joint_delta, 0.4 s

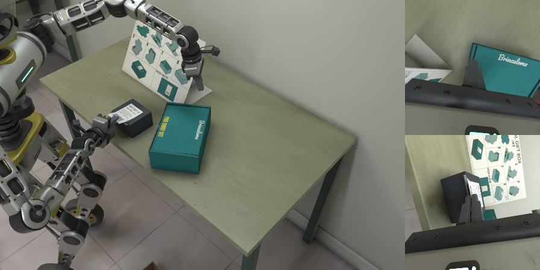R joints 34 29 -83 115 21 -16 -67, 296 133 868, 20 94 -26, 17 23 96, 0. L joints 107 30 -122 64 108 -66 27, 611 241 966, 21 0 -98, -3 -100 0, 0. Torso joints 405. Base. Camera 747 -854 1818, -8 70 -71, 99 11 -1

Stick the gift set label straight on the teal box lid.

R619460504553632305555499 L499500500500500501500501 T501
